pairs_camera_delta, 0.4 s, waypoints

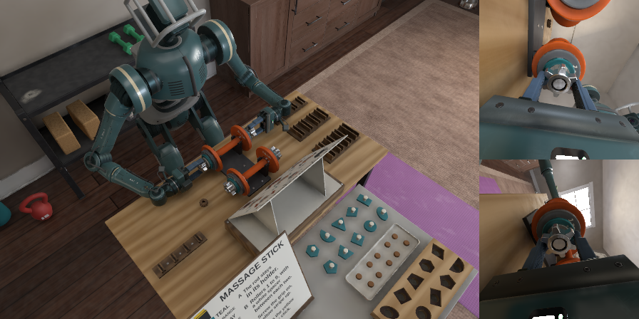R -156 26 1417, 74 -55 39, -1 -58 -81, 52. L 50 -124 1525, -74 54 -39, -4 -62 -78, 52. Base. Camera 1216, -3 -61 -79

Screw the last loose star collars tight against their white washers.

R: position x=+0 y=+0 z=+0 rotation rx=+7.1 ry=-5.8 rz=+4.2 grip=+14 | L: position x=+1 y=+1 z=-2 rotation rx=-7.6 ry=+5.5 rz=-4.5 grip=+15
